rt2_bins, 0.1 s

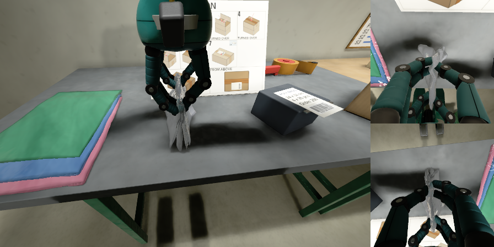R 392 -23 111, 1 0 -100, 4 100 0, 0, tips 0 -10 145, 12 7 145, -12 6 146. L 495 -28 112, 0 1 -100, -4 -100 -1, 0, tips 0 12 144, 12 -3 144, -12 -6 145. Base. Head -7 40. Camera 192 -10 235, 76 -9 -65, -12 -99 0

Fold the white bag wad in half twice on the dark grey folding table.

0 128 123 133 128 128 128 255 128 128 128 128 128 128 128 128 128 128 123 133 128 128 128 255 128 128 128 128 128 128 128 128 128 128 128 128 128 128
